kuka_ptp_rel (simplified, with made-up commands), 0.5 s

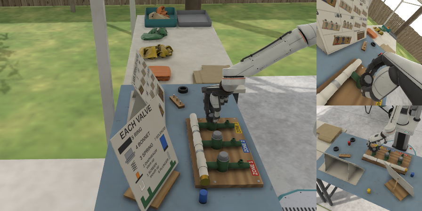R joints -3 27 96 -63 71 86, 666 -96 941, 0 0 -100, 19 -98 0, 51, tips 22 29 177, 34 101 178, 9 102 178, -14 61 80, -31 59 72. Torso joints 503. Base. Camera 887 1140 1723, 2 -86 -51, -100 -2 -1

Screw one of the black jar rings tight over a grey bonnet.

PTP_REL {A1 0.83, A2 4.82, A3 -6.42, A4 -4.29, A5 1.80, A6 -0.45}
GRIP(47.2)
SET_thumb({thumb_x -1.8, thumb_y -16.0, thumb_z 1.4})
SET_index({index_x 2.5, index_y 10.9, index_z 2.4})
SET_middle({middle_x 0.0, middle_y 7.9, middle_z 1.2})
